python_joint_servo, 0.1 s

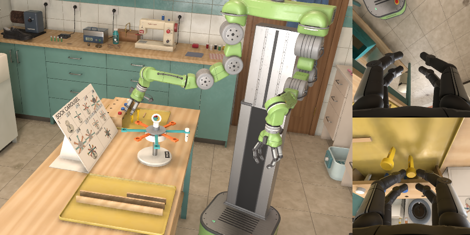R joints 59 -10 53 55 22 -89 -54, 336 -653 941, 14 -38 -92, 93 36 0, 19, tips 18 -17 147, 18 18 147, -18 17 147, -18 -16 147. L joints 0 -19 89 29 42 -122 -63, 505 195 1002, 0 0 -100, 27 96 0, 35, tips 18 26 147, 18 -25 147, -18 -26 147, -18 26 147. Torso joints 840. Base. Camera 1868 487 1809, -79 -43 -43, -50 86 7
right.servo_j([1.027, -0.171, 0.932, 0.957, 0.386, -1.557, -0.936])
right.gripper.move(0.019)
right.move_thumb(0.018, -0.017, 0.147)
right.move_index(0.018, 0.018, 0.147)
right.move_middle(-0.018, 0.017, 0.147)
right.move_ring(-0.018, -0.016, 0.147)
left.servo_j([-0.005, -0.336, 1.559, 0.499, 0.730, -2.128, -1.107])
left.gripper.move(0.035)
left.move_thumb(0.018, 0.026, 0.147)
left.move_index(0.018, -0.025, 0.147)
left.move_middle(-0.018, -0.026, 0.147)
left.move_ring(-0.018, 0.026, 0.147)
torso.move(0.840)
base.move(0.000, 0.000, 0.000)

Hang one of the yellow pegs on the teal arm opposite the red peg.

right.gripper.move(0.003)
right.move_thumb(0.018, -0.009, 0.143)
right.move_index(0.018, 0.004, 0.141)
right.move_middle(-0.018, 0.006, 0.142)
right.move_ring(-0.018, -0.005, 0.142)
